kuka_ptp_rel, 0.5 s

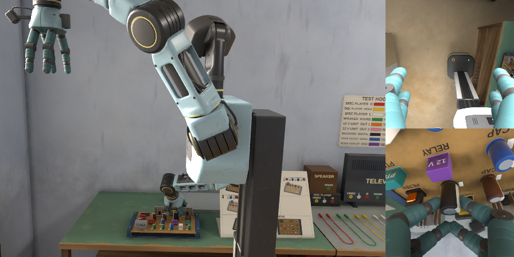R joints -40 -8 20 119 -30 -78 4, 148 -443 72, -17 -57 -80, 96 -30 1, 18, tips 18 -17 129, 19 17 131, -19 5 126, -19 -4 127. L joints 155 14 -140 56 -28 110 -66, 460 183 708, 0 0 -100, 0 -100 0, 112, tips 19 66 131, 19 -66 131, -19 -66 131, -19 66 131. Torso joints 835. Base. Camera 156 962 702, -5 -98 -17, -100 4 3

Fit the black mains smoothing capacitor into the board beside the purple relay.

R: PTP_REL {A1 0.60, A2 0.27, A3 0.24, A4 -2.10, A5 0.04, A6 1.35, A7 0.74}
R: GRIP(2.5)
R: SET_thumb({thumb_x 0.7, thumb_y 0.6, thumb_z -1.5})
R: SET_index({index_x 0.0, index_y -0.3, index_z -1.1})
L: PTP_REL {A1 -0.27, A2 -0.37, A3 0.06, A4 -0.55, A5 0.05, A6 0.18, A7 -0.01}
